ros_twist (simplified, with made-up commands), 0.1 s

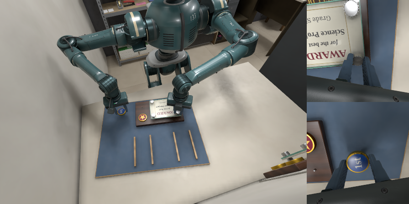R 307 -399 64, 0 0 -100, -3 -100 0, 45. L 414 -113 67, 0 0 -100, 51 86 0, 20. Base. Camera 757 -296 685, -58 10 -81, 28 96 -8

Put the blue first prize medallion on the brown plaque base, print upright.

right_twist: {linear: {x: -0.006, y: 0.046, z: 0.004}, angular: {x: 0.00, y: 0.00, z: -0.70}}
right_gripper: {position: 0.035}
left_twist: {linear: {x: 0.000, y: 0.000, z: 0.000}, angular: {x: 0.00, y: 0.00, z: 0.00}}
left_gripper: {position: 0.000}
cmd_vel: {linear: {x: 0.000, y: 0.000}, angular: {z: 0.00}}
